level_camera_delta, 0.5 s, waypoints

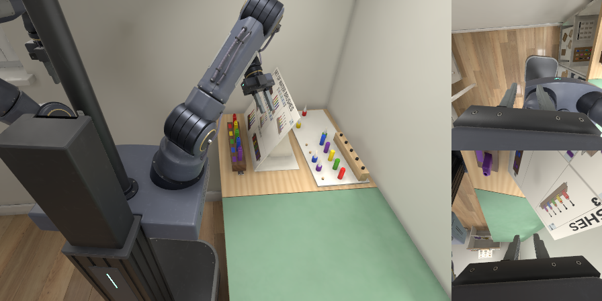R 139 528 813, 33 65 -68, 90 0 43, 28. L -523 383 778, 0 100 0, 100 0 -9, 40. Base. Camera 806, -1 67 74, 100 2 0

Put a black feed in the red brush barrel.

R629462516541564506500 L500500500500500500500 B500500500
